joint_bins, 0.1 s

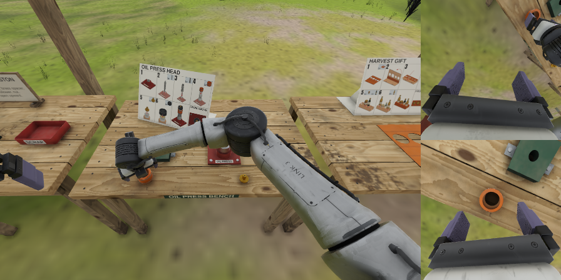R joints 90 16 -104 77 -107 69 71, 658 -58 877, 36 -3 -93, -8 -100 0, 94. L joints 115 35 -97 91 -70 91 52, 552 160 1127, 7 -8 -99, -7 -99 7, 94. Torso joints 256. Base. Head -38 47. Camera 223 -49 1406, 54 -42 -73, -62 -79 0

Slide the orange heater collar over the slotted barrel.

126 127 128 126 127 127 127 255 128 128 128 128 128 128 128 255 128 128 128 128 128 128
